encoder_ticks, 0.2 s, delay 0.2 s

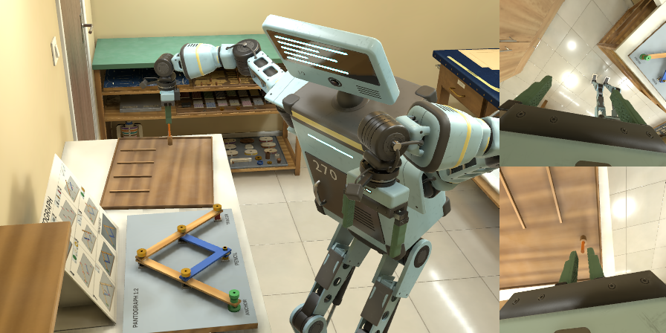R joints 76 110 -76 64 110 -77 -17, 174 -813 111, 0 0 -100, -48 -88 0, 19. L joints 1 132 34 85 128 -99 18, 452 418 389, 0 0 -100, 0 -100 0, 110. Torso joints 444. Base. Camera 1245 1063 1067, -54 -70 -47, -79 61 1
2910,3300,1187,2780,3297,1168,1850,19,2064,3550,2438,3009,3508,923,2252,110,444,0,0,2048

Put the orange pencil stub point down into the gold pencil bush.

2915,3285,1131,2780,3316,1219,1846,19,2064,3549,2438,3009,3508,923,2252,110,444,0,0,2048
